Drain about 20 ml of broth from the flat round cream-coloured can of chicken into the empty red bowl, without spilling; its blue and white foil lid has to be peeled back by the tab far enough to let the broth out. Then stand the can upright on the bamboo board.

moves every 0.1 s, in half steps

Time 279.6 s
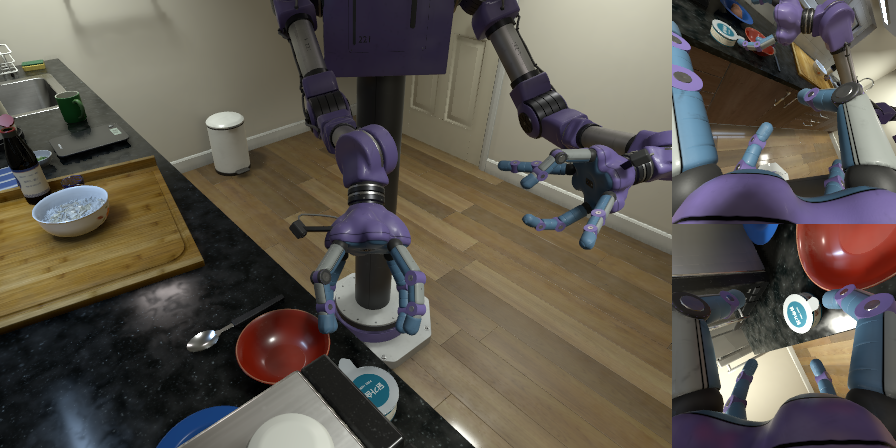C535 R512632366499568426571552547142t500419679i580500679m500580679r419500679 L589617426404526486474403499060t500540679i644500660m500461679r356500659

L500496511
hold
hold
hold
hold
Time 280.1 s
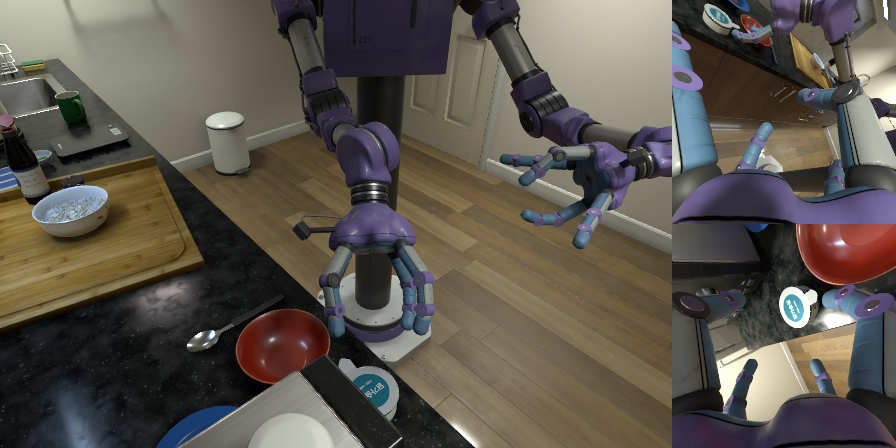C535 R513632366502570428570551551142t500419679i580500679m500580679r419500679 L589617428405528489473404497060t500540679i644500660m500461679r356500659

R501516498497506501500
R504532495496510501500
R507544492496514501500
R504542489494516500500
R499538485489514500500
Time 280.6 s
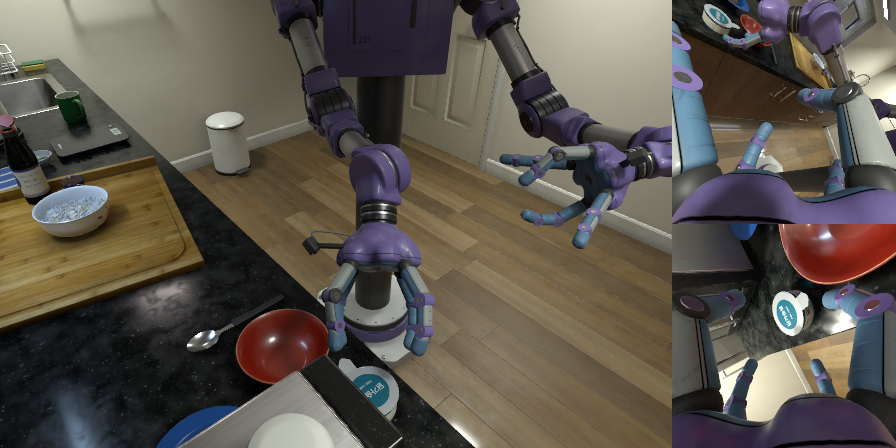C535 R514640365495567426574552543142t500419679i580500679m500580679r419500679 L589617428405528489473404497060t500540679i644500660m500461679r356500659

R497532480485512501500
R495524477482512502500
R497514478480510503500
R497506480477506505500
R495502479477504505500
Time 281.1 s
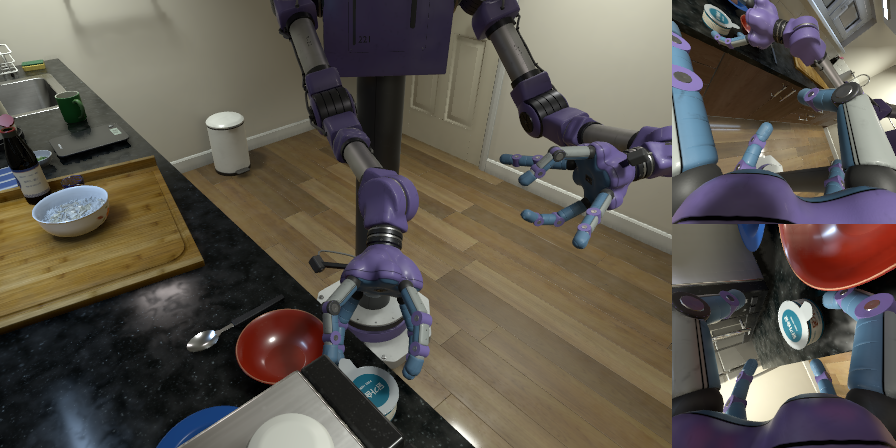C535 R512645358486553416576560525142t500419679i580500679m500580679r419500679 L589617428405528489473404497060t500540679i644500660m500461679r356500659

R495500479477504505500
R496496482475504504500
R497498484475502504500
R498498487477500505500
R496498486478500503500
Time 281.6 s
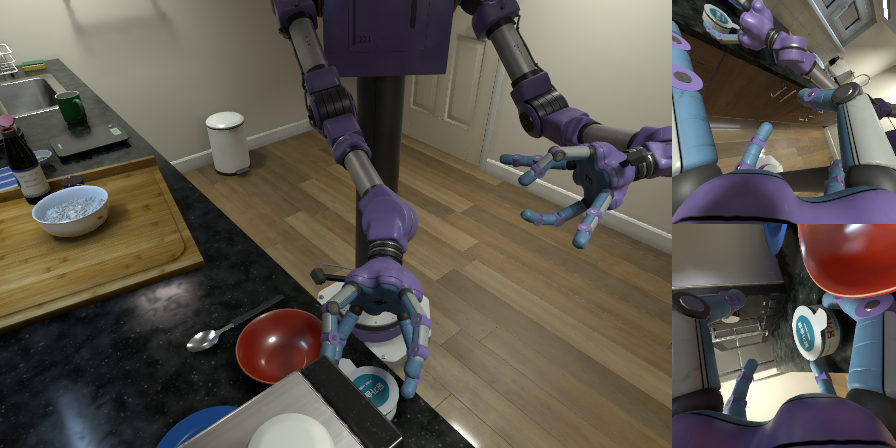C535 R511644353482534408574567510142t500419679i580500679m500580679r419500679 L589617428405528489473404497060t500540679i644500660m500461679r356500659

R496500486480500503500
R496502488482500504500
R498500489484500503500
R500498494489500502500
hold
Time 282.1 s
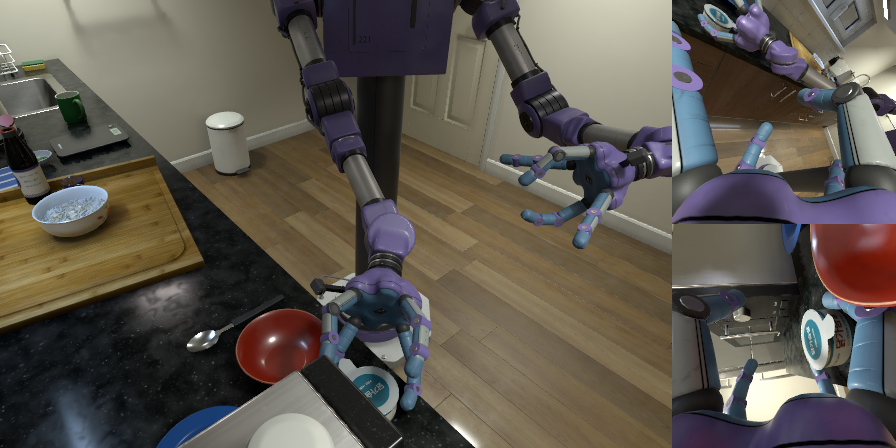C535 R511644350481520404572569501142t500419679i580500679m500580679r419500679 L589617428405528489473404497060t500540679i644500660m500461679r356500659

R500500500500500500500
hold
hold
Rt500506500i495500500m500495500r505500500
Rt500512500i488500500m500488500r512500500
hold
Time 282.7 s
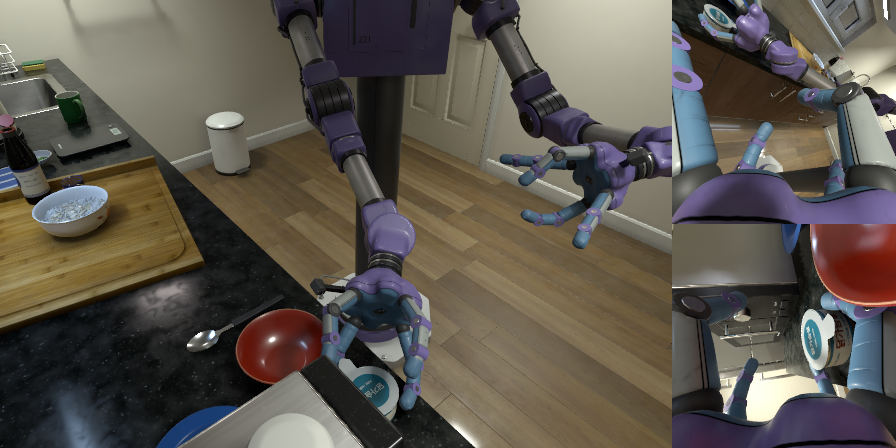C535 R511643350482521404572569501132t500424679i576500679m500576679r424500679 L589617428405528489473404497060t500540679i644500660m500461679r356500659

Rt500507500i488500500m500488500r512500500
Rt500499500i497500500m500497500r502500500
Rt500506499i485501498m501485498r512500498
Rt500516497i472501495m501472495r524500495
Rt500524495i462501491m501461491r534500491
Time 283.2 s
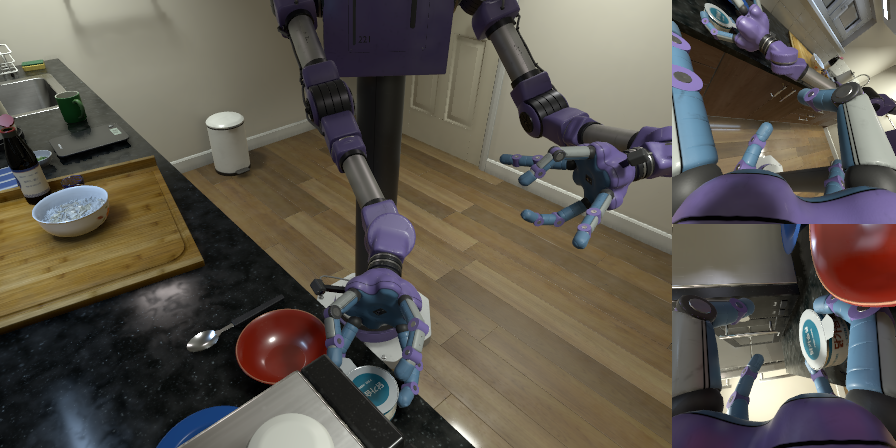C535 R511644350482521404572569501116t500433679i568498679m498569679r437500678 L589617428405528489473404497060t500540679i644500660m500461679r356500659

Rt500516496i469504492m504468492r523500494
Rt500491502i503506501m506502501r483500504
Ri508511502m511507502
R500500500i508512502m512508502
Ri502509501m509502500
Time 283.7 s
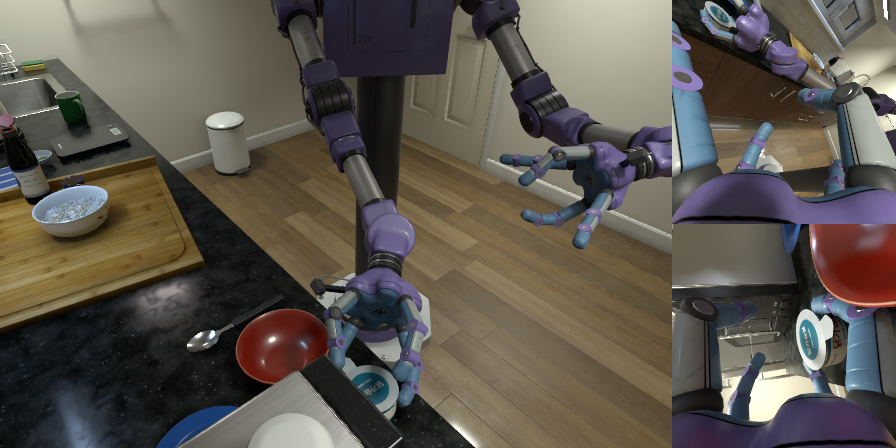C535 R511644350482521404572569501111t500437678i568497679m496568679r439500679 L589617428405528489473404497060t500540679i644500660m500461679r356500659

Ri498510500m510498499
Ri496508500
Ri493507499m508493499
Ri492506499m507490499
Ri490506499m506489499
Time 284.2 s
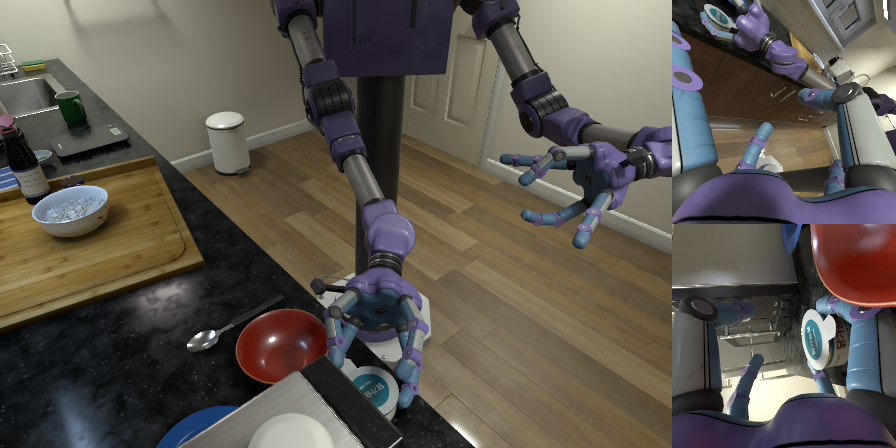C535 R511643350481521404572569501116t500436679i571501679m501572679r437500679 L589617428405528489473404497060t500540679i644500660m500461679r356500659

Ri489506499m506487499
Ri488506499m506486499
Ri487506499m506485499
R501488498i486506498m506484499
R504468495i485507498m507483498
